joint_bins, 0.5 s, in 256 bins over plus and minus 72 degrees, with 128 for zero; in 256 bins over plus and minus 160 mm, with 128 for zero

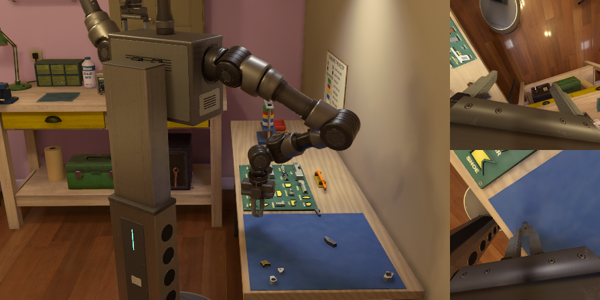R joints 23 67 -98 137 -36 -64 -71, 110 -330 50, 0 1 -100, 31 -95 -1, 16. L joints -4 139 22 117 -74 49 135, 365 429 578, 0 0 -100, 0 100 0, 110. Torso joints 868. Base. Camera -1204 -1049 863, 78 51 -36, 54 -84 0

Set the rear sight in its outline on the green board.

154 129 122 127 108 145 205 20 128 128 128 128 128 128 128 255 127 128 128 128
